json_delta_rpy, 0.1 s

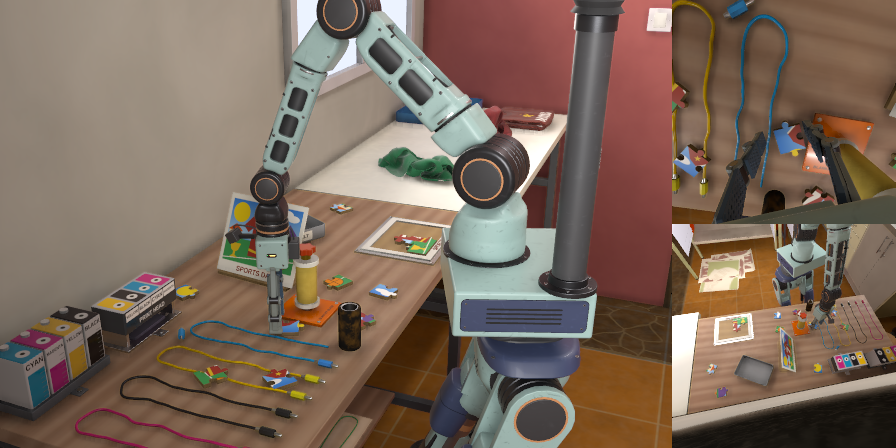R 422 -125 39, 0 0 -100, 6 -100 0, 65. Base. Camera 219 1253 795, 5 -93 -37, -100 -5 -1

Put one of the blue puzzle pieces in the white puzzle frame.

{"arm": {"position": {"x": -0.3, "y": 0.1, "z": -3.9}}}
